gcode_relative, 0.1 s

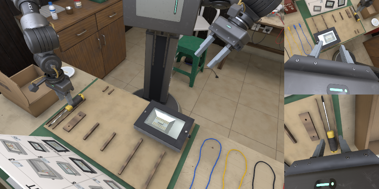R 560 -294 73, 1 1 -100, -24 -97 -1, 44. L 440 226 331, 40 -48 -78, -76 -65 1, 56. Base. Camera 938 155 651, -65 -18 -74, -29 96 3

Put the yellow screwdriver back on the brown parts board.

T1 G91 G1 X-7.4 Y0.8 Z13.8 A-0.3 B-2.7 C2.4 S44.5
